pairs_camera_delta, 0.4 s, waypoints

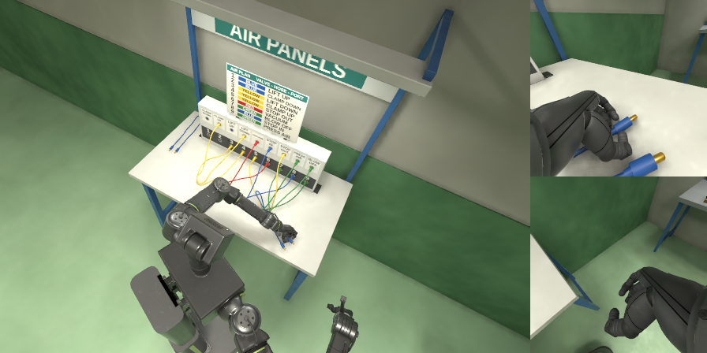R 270 508 1106, -40 0 91, 86 35 38, 14, tips 14 21 91, 14 58 91, 6 37 63, -8 34 56, -17 33 50. L 135 344 1513, 19 89 42, -86 36 -37, 12, tips 14 -22 91, 14 -56 92, 6 -37 62, -8 -34 56, -18 -33 50. Base. Camera 2212, 10 -58 -81

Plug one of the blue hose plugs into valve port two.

R: position x=+0 y=+0 z=+0 grip=+1 thumb thumb_x=+0 thumb_y=-1 thumb_z=+0 index index_x=+0 index_y=+1 index_z=+0 middle middle_x=+0 middle_y=+0 middle_z=+0 ring ring_x=+0 ring_y=+0 ring_z=+0 little little_x=+0 little_y=+0 little_z=-1 | L: position x=+0 y=+0 z=+0 rotation rx=-0.1 ry=+0.0 rz=-0.1 grip=-7 thumb thumb_x=+1 thumb_y=-4 thumb_z=+0 index index_x=+0 index_y=+7 index_z=+0 middle middle_x=+0 middle_y=+0 middle_z=+0 ring ring_x=+0 ring_y=+0 ring_z=+0 little little_x=+0 little_y=+0 little_z=-1 | base forward=+0 left=+0 turn_left=+0.0
